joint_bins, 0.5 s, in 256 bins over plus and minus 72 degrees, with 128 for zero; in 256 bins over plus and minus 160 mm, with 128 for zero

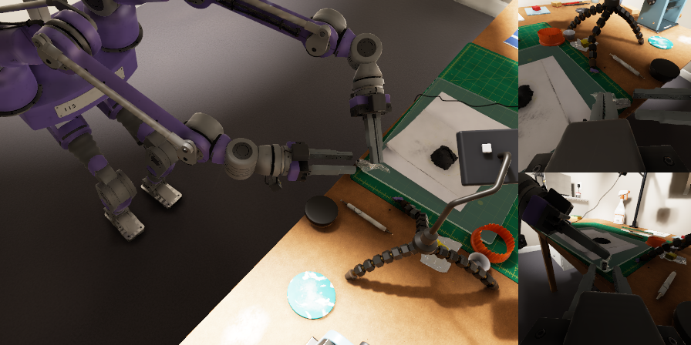R joints -17 59 111 90 28 -98, 747 195 27, 69 71 -14, 72 -70 0, 28. L joints 16 62 88 61 57 -72, 788 244 32, 64 -55 -54, -58 -80 14, 1. Torso joints 161. Camera 978 -349 762, -40 43 -81, 74 67 0

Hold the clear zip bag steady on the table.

128 127 118 104 132 148 89 128 128 128 128 128 128 0 128
